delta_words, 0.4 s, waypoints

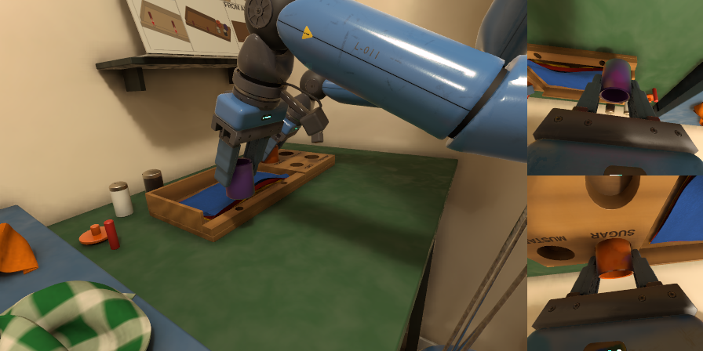R 0 195 761, -55 79 28, -46 -1 -89, 52. L -50 134 417, -31 90 29, -67 0 -74, 45. Base. Camera 249, -2 33 94, 100 6 0

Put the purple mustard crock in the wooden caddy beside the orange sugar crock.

R left 2 up 1 away 1 tipaway 0 close 10 L left 1 down 1 away 1 tipaway 0 close 9 B500500500
